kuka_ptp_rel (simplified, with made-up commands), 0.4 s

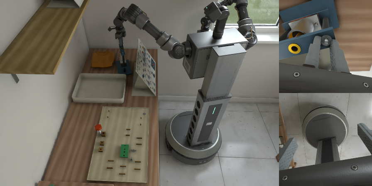R joints 123 11 -110 129 -60 17 -153, 378 -87 995, 0 0 -100, 0 -100 0, 110. L joints -36 137 1 85 -48 40 -3, 488 596 1023, 0 0 -100, 87 -50 0, 18. Torso joints 699. Base. Camera -1063 730 2063, 67 -12 -73, -20 -98 -2

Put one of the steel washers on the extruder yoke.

L: GRIP(33.2)
